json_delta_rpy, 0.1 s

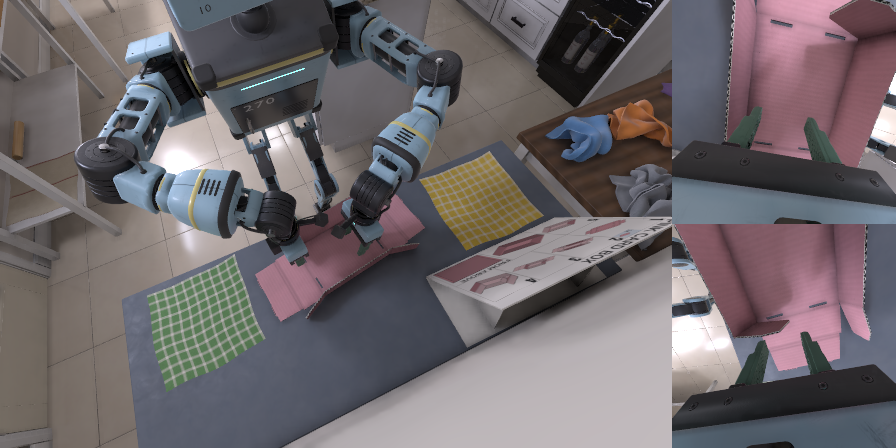R 549 -116 99, -1 0 -100, 99 13 -1, 46. L 569 40 66, 3 -21 -98, -99 -12 0, 60. Base. Camera 870 -93 819, -44 13 -89, 39 92 -6

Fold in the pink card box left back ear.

{"right": {"position": {"x": 10.8, "y": -2.5, "z": 0.6}, "rotation": {"roll": 0.0, "pitch": 0.1, "yaw": -0.5}, "grip": 0.36}, "left": {"position": {"x": 6.3, "y": 3.3, "z": 8.1}, "rotation": {"roll": 0.9, "pitch": 0.1, "yaw": 0.8}, "grip": 0.52}}
